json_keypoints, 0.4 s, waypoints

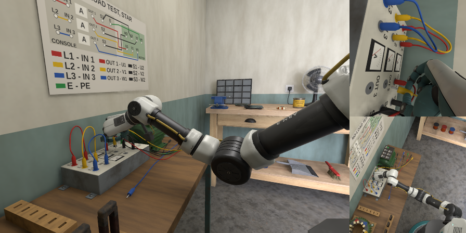R 696 -452 103, 51 -54 -67, 74 67 3, 0, tips 17 35 107, 20 55 109, 7 46 62, -11 44 55, -22 42 50. Base. Camera 291 123 306, 25 -95 -17, -97 -25 -2
{"arm": {"points": [634.6, -387.8, 183.8, 688.0, -459.3, 103.0, 703.1, -445.7, 103.5], "thumb": [17.2, 35.2, 106.6], "index": [20.1, 55.3, 108.9], "middle": [6.8, 45.8, 61.7], "ring": [-10.6, 43.6, 55.4], "little": [-21.8, 42.3, 50.1]}, "base": [0.0, 0.0, 0.000]}

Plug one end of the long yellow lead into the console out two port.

{"arm": {"points": [637.3, -394.2, 175.8, 691.2, -460.3, 90.8, 706.1, -447.0, 92.2], "thumb": [18.2, 44.7, 102.0], "index": [20.7, 45.3, 103.1], "middle": [6.8, 45.8, 61.6], "ring": [-10.8, 43.8, 55.2], "little": [-21.9, 41.8, 49.9]}, "base": [-0.1, 0.0, 0.000]}
